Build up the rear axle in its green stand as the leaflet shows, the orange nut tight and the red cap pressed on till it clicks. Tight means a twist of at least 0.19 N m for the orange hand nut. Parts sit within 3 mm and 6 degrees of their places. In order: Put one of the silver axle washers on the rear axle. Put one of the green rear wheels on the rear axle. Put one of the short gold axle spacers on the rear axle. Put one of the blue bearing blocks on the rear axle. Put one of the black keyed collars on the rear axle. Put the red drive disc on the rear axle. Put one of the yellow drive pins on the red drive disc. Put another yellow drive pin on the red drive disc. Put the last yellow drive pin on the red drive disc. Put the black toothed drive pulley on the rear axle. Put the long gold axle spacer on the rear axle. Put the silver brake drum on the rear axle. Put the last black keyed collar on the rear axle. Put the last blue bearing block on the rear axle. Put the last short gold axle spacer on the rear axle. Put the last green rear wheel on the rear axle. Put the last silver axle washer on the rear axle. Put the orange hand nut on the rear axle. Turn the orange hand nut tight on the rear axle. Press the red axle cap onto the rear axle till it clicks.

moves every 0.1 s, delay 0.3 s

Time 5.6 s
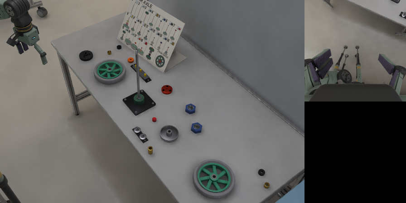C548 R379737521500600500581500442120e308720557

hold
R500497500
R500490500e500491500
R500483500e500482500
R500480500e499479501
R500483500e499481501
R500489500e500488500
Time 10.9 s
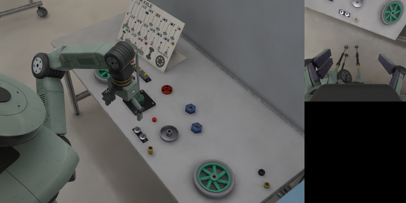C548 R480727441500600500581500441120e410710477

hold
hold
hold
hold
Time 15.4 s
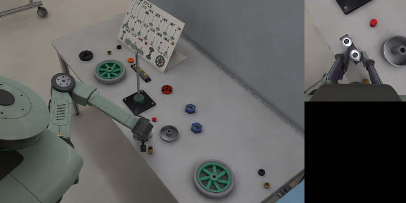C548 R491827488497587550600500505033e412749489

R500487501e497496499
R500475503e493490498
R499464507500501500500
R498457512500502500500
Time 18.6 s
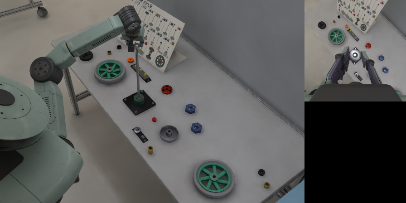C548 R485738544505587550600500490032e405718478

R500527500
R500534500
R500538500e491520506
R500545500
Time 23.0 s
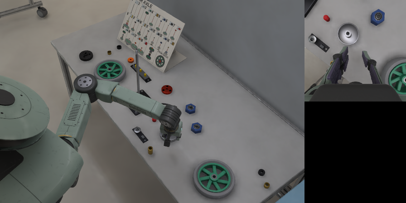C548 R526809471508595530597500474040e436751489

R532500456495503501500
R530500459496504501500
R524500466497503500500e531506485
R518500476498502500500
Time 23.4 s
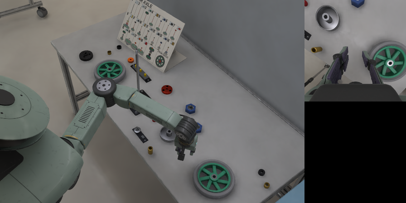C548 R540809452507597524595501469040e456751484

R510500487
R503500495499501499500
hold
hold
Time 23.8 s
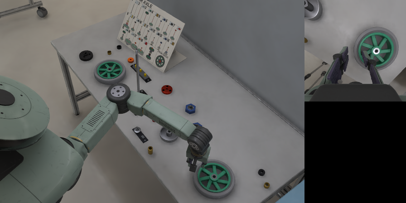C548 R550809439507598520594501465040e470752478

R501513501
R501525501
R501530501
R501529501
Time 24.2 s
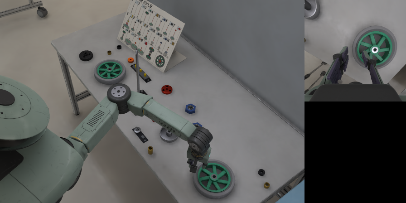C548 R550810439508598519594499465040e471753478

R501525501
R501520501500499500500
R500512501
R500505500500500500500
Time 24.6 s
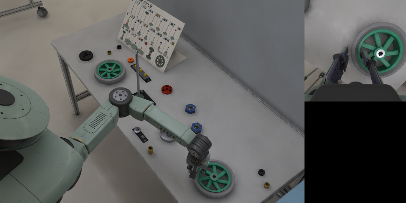C548 R551822439508598519594500465040e471758478

R500501500
hold
R500500500500500500477
hold
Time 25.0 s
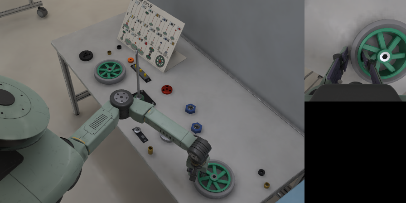C548 R551827439507598520594500465040e471761477

hold
hold
hold
hold
R500500500
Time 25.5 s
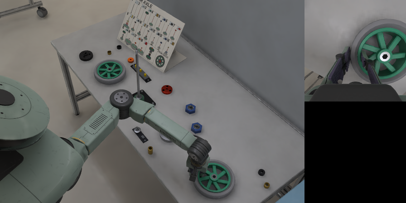C548 R551827439507598520594500465027e471761477

hold
R500498500
R499488501
R497475505
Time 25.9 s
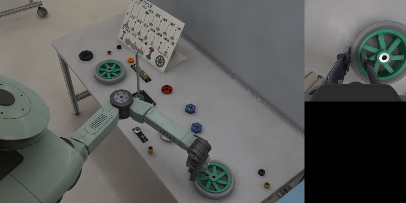C548 R551827439507598519594500466026e471761477

R490467514
R483464524500501499500e474487514
R479464530e467488516
R476464533500501500500e466484514
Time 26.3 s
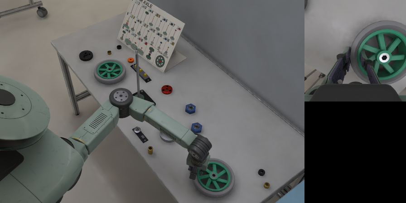C548 R550820441507598520594501465026e469756479

R475463534500501500500
R476463533500501500500
R477463534
R476463535500501500500
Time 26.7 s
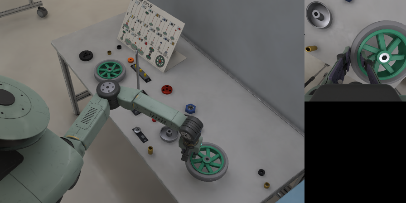C548 R540805454507598519593500463026e454750485

R476464535e463478504
R475463535500501500500e463471500
R476463533e468475498
R477463533500501499500
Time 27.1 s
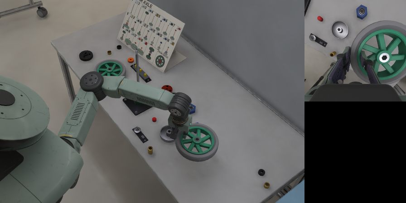C548 R530789469508598519592500461026e439741488

R476463535
R475464533500501500500
R476463534
R476464534
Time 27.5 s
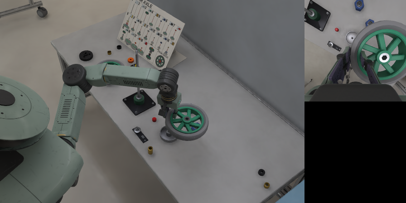C548 R520775482508598519592500460026e429734487

R476464535501501499500
R476464534
R475465534500501500500
R474465535500501500500
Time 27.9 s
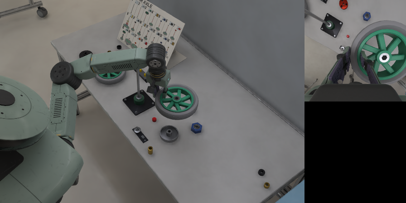C548 R509760496508598518591500459026e419729485

R474468537
R473472538501501499500
R472474540
R470478541500501500500
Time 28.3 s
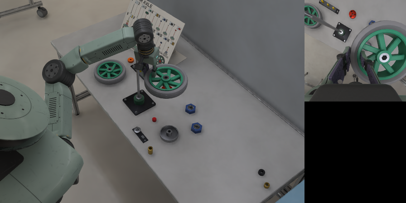C548 R498744511508598518590500457026e414724483

R470482542500501500500
R470486543501501500500
R469490544
R470495542501501499500
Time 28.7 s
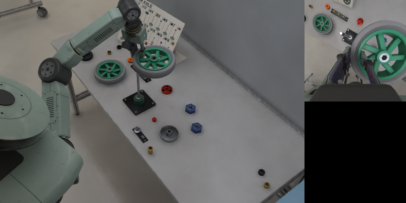C548 R486733528509598518589500455026e412720481

R475501535
R483505524501500500500
R492505513
R499501504
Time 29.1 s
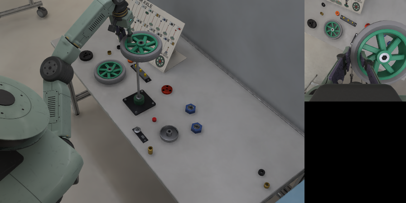C548 R472729547510598517588500453026e415718480

hold
hold
R501508500500499499500
R501516500499497499500
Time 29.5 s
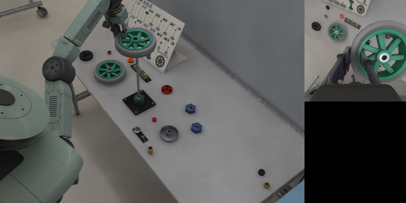C548 R468731554509598518588501453026e417718480

R500518500
R500515500
R500516500500500499500
R500519500
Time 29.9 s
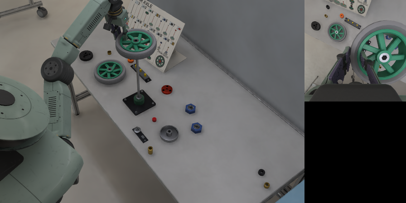C548 R468734554509598519589501455026e414720481

R500521499
R500522499
R500529500
R500537500e486525505
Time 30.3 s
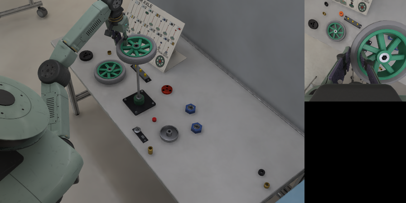C548 R468742554509598519590500456026e410725482

R500545500
R500548500
R499550499
R500550499
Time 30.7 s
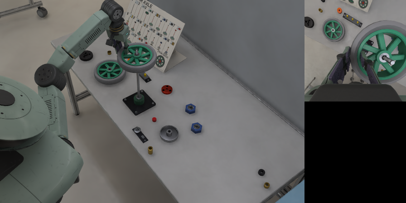C548 R468756554509598519590501456026e404733484

R500550500
R500551500
R500549500
R500550499
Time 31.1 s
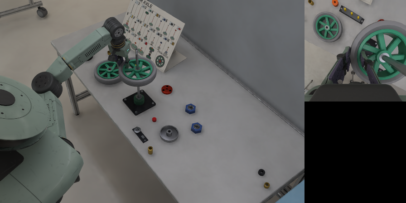C548 R468780554509598519590500456026e397748485

R500546500
R500540500e496525498
R500529499e497520498
R500519499
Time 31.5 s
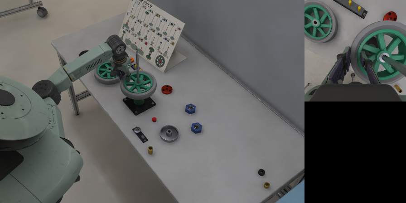C548 R468800554509598519590500456026e394757485

R500508500
R500501500
hold
hold
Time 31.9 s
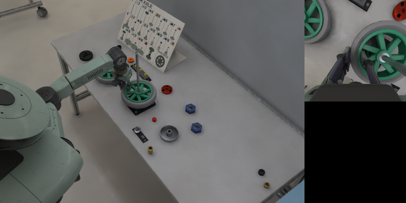C548 R468814554509598519590500456026e394765485

R500500500500500500512
hold
hold
hold
hold
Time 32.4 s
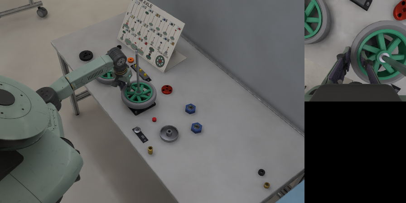C548 R468814554509598519590500456027e394765485

hold
R500493499
R499481499
R498472491
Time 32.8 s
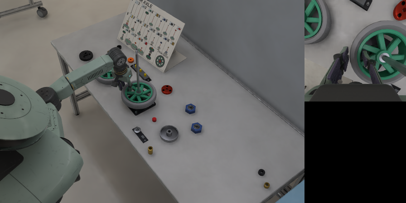C548 R468814554509598519590500456038e394765485

R496470477500501500500
R505479467501504499500
R522490463502509499500
R536499464503512498500e505505502
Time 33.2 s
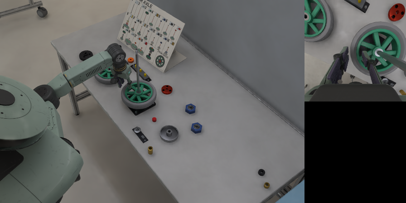C548 R467804549510598519589500455038e390760484

R544503464503513498500
R544504466503512498500
R544503466503512497500
R545504466502513497500e519509506
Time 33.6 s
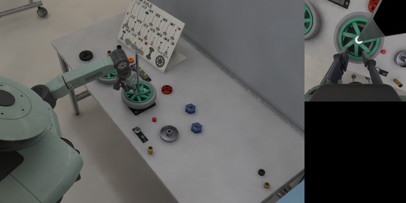C548 R481802534515597522581500442038e391761484

R544504466502513497500
R544504466503513497500
R543505467503512496500
R545504466502513496500
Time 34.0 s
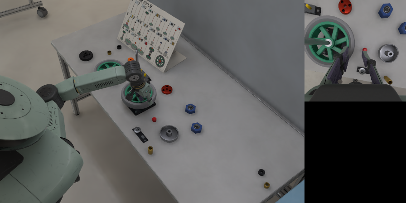C548 R500804519523595522569500428038e399763487

R543503467502512497500
R544503466502512496500e531507504
R543503467501511496500e531507503
R543503467501510497500e534505502
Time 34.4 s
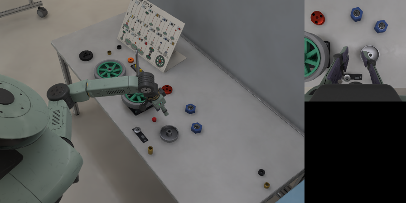C548 R517805506530593521556500417038e407764489

R544503466501509497500
R544504466501509497500
R544504466501508497500
R543504466501507497500
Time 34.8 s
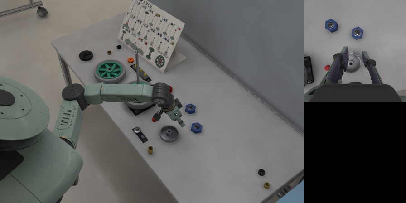C548 R536807492537591518543500410038e422766490

R544503466501506497500e542504492
R543503467501505498500
R542504467500504498500
R543504466500504498500
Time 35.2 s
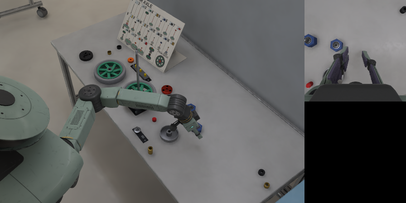C548 R557809475543589514531500405038e444766488

R543503467
R544503467501502499500e545501478
R544503466501503498500
R543504466500503498500
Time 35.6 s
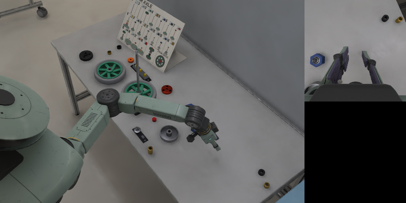C548 R574810463545589512526500403038e458766484

R544504467500503498500
R544503467
R544503467500502499500
R543503467500503498500
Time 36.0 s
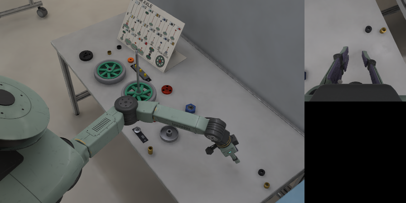C548 R595812447547588510522500402038e481765470

R543503467501503498500
R538503471501502498500
R530502477500502498500
R519501487500501499500
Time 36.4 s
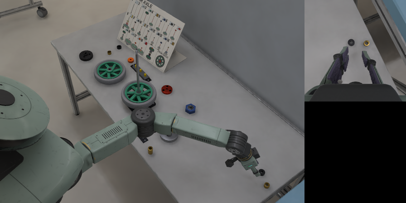C548 R612813434548587509518500402038e494764458

R509500495
hold
hold
hold
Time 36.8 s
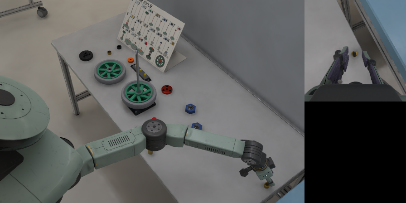C548 R623814425549587508516500401038e505764442

hold
R501511502
R502522503
R502527503e501517496
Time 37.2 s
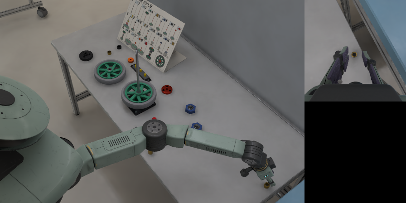C548 R623814425549587508516500401038e505764441

R501524501
R500519501
R500512501
R500506500
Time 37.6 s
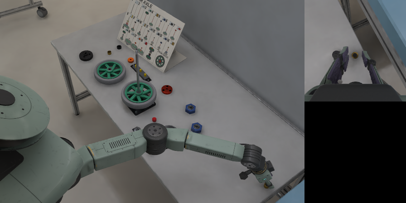C548 R624823426549587508516500401038e505768440

R500503500
hold
R500501500
R500500500500500500475
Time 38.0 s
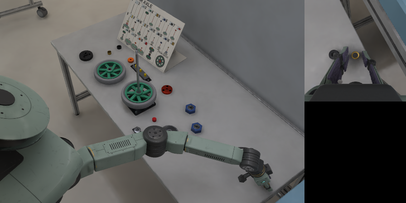C548 R624828427549587508516500401038e505771439

hold
hold
hold
hold
hold
